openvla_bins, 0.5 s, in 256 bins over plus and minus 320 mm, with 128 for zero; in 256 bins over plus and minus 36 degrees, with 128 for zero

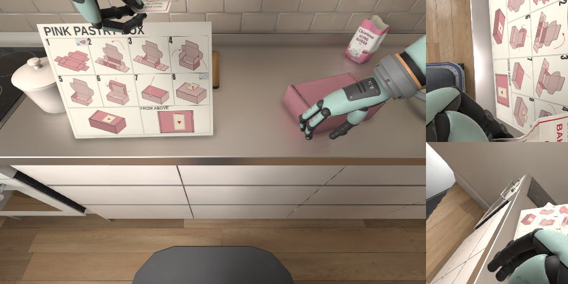R 204 -16 367, 0 57 82, -100 -7 5, 31, tips 13 17 105, 18 62 106, 3 61 105. L -124 -214 317, 61 -29 74, 33 -75 -57, 0, tips 12 -32 104, 18 -40 105, 3 -43 106. Base. Head 0 49. Camera 489, 0 -57 -82

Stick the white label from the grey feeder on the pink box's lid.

128 128 128 128 128 128 100 128 128 128 128 128 128 128 128 128 128 128 128 128 128 128 0 128 128 128 128 128 128 128 128 128 127 66 153 128 128
